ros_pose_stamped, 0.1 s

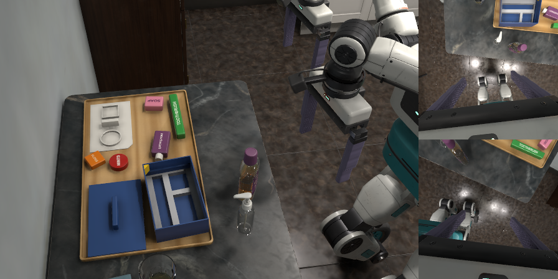R 289 -333 265, 0 0 -100, 0 -100 0, 128. L 441 9 323, 0 0 -100, 0 -100 0, 128. Base. Camera 892 507 1047, -26 -62 -74, -92 38 0
right_pose: {position: {x: 0.2887, y: -0.3328, z: 0.2646}, orientation: {x: 1.000, y: -0.001, z: 0.000, w: 0.000}}
right_gripper: {position: 0.1280}
left_pose: {position: {x: 0.4407, y: 0.0088, z: 0.3229}, orientation: {x: 1.000, y: 0.001, z: 0.001, w: 0.000}}
left_gripper: {position: 0.1280}
base: {forward: 0.0000, left: 0.0000, turn_left: 0.000}

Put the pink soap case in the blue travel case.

idle: true
